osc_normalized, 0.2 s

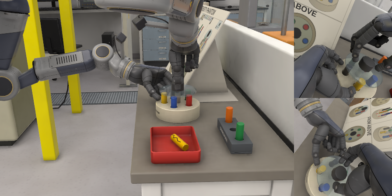R 495 32 92, 0 0 -100, 26 97 0, 44, tips 15 17 124, 24 76 125, 6 76 125, -10 40 66, -21 39 60. L 476 74 46, 31 -80 -51, -94 -34 -3, 38, tips 18 -10 124, 15 -84 126, 6 -44 74, -10 -40 66, -21 -39 59. Base. Camera 302 -734 332, 13 93 -34, 99 -15 -3

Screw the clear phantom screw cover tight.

[-0.002, -0.004, -0.002, -0.001, 0.000, 0.474, 0.09, 0.000, 0.000, 0.000, 0.000, 0.000, 0.000, 0.000, 0.000, 0.000, 0.000, 0.000, 0.000, 0.000, 0.000, 0.000, 0.001, -0.002, 0.000, 0.000, 0.000, 0.000, 0.19, 0.000, 0.000, 0.000, 0.000, 0.000, 0.000, 0.000, 0.000, 0.000, 0.000, 0.000, 0.000, 0.000, 0.000, 0.000, 0.000, 0.000, 0.000]
